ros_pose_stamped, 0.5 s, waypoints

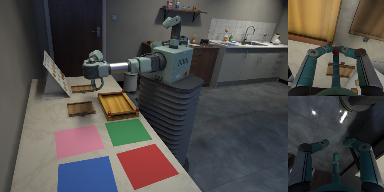R 382 -301 120, 0 0 -100, 50 86 0, 42, tips 0 -29 147, 25 15 146, -25 14 147. L 425 343 99, 0 0 -100, -26 97 0, 15, tips 0 15 145, 14 -8 146, -14 -8 146. Base. Camera -637 1190 693, 53 -73 -43, -78 -62 9
right_pose: {position: {x: 0.3818, y: -0.3007, z: 0.1204}, orientation: {x: 0.260, y: 0.966, z: 0.000, w: 0.000}}
right_gripper: {position: 0.0422}
right_thumb: {thumb_x: 0.0000, thumb_y: -0.0288, thumb_z: 0.1469}
right_index: {index_x: 0.0252, index_y: 0.0148, index_z: 0.1464}
right_middle: {middle_x: -0.0254, middle_y: 0.0145, middle_z: 0.1469}
left_pose: {position: {x: 0.4254, y: 0.3432, z: 0.0991}, orientation: {x: 0.129, y: -0.992, z: -0.002, w: 0.001}}
left_gripper: {position: 0.0152}
left_thumb: {thumb_x: 0.0000, thumb_y: 0.0153, thumb_z: 0.1454}
left_index: {index_x: 0.0137, index_y: -0.0079, index_z: 0.1457}
left_middle: {middle_x: -0.0138, middle_y: -0.0076, middle_z: 0.1457}
base: {forward: 0.0000, left: 0.0000, turn_left: 0.000}

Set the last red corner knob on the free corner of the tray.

right_pose: {position: {x: 0.3815, y: -0.3003, z: 0.1207}, orientation: {x: 0.257, y: 0.966, z: 0.003, w: -0.003}}
right_gripper: {position: 0.0420}
right_thumb: {thumb_x: 0.0000, thumb_y: -0.0289, thumb_z: 0.1469}
right_index: {index_x: 0.0253, index_y: 0.0149, index_z: 0.1464}
right_middle: {middle_x: -0.0256, middle_y: 0.0145, middle_z: 0.1469}
left_pose: {position: {x: 0.4253, y: 0.3148, z: 0.1004}, orientation: {x: 0.130, y: -0.991, z: 0.004, w: -0.002}}
left_gripper: {position: 0.0004}
left_thumb: {thumb_x: 0.0000, thumb_y: 0.0093, thumb_z: 0.1425}
left_index: {index_x: 0.0048, index_y: -0.0026, index_z: 0.1411}
left_middle: {middle_x: -0.0049, middle_y: -0.0027, middle_z: 0.1412}
